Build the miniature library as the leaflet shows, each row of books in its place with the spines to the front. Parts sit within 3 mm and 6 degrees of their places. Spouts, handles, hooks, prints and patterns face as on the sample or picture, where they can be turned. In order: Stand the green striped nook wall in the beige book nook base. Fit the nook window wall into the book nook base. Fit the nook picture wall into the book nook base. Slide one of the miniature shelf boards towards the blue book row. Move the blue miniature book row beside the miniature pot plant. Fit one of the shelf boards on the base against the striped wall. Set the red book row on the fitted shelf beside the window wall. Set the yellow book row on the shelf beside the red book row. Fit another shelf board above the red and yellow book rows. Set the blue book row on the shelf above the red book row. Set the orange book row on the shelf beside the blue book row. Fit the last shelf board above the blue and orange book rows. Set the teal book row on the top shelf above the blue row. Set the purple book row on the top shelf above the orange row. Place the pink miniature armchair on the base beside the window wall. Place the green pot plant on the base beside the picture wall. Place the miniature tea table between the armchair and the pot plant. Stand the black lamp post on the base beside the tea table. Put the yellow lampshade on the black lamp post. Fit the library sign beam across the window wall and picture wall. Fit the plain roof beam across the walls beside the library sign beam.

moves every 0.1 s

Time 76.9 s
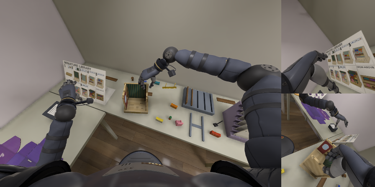C552 R510606346500600500401500489026t515526625i521567626m504567625r488568621l473569609e597552306 L400612342473577558532564430096t515512623i521394624m504394625r487393622l472396602e406622223 E500552

R498500503500507501500
R496499504500512502500
R495499505500516502500
R494500505500518502500l500501500
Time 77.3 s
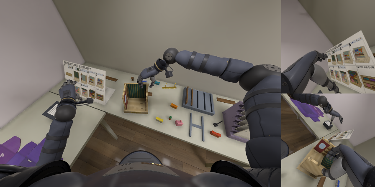C552 R508606348498600500400498506040t515519624i521574626m504574626r488575621l473576609e598551305 L400612342473577558532564430096t515512623i521394624m504394625r487393622l472396602e406622223 E500552

R493500505500519502500
R493500506501519502500e501487499
R494500506501519502500
R493500505501519502500
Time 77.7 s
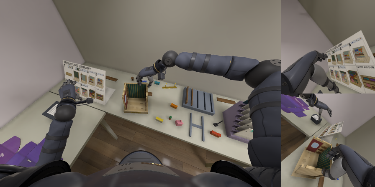C552 R505606350496600501406495534040t515519624i521574626m504574626r488575621l473577609e599547304 L400611342473577558532564430096t515512623i521394624m504394625r487393622l472396602e406622224 E500552

R493500505501519502500
R493500505501519502500
R493501505501519502500
R493501505501519502500
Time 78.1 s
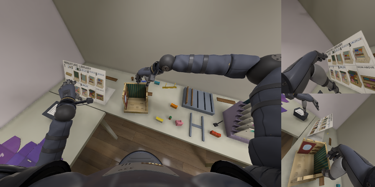C552 R502606352493600504419492558040t515519624i521574626m504574626r488575621l473577609e597543305 L400611342473577558532564430096t515512623i521394624m504394625r487393622l472396602e406622224 E500552

R493501505501520501500
R493502505501520501500
R493502505502519501500
R493502505502519501500e486504507
